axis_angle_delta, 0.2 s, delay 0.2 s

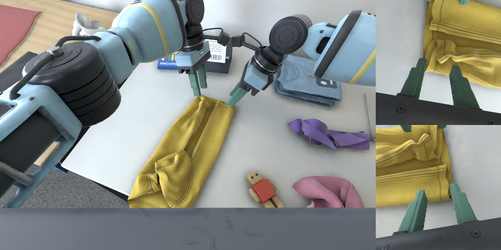R 548 -133 834, -5 39 -92, 92 -35 -20, 35. L 587 -38 833, -33 -21 -92, -86 48 20, 35. Base. Head 0 58. Camera 197 0 1252, 52 0 -85, 0 -100 0

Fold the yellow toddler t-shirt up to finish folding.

right position: 0.2 0.1 -1.5
left position: 0.2 -0.3 -1.4
base: 0.0 0.0 0.0
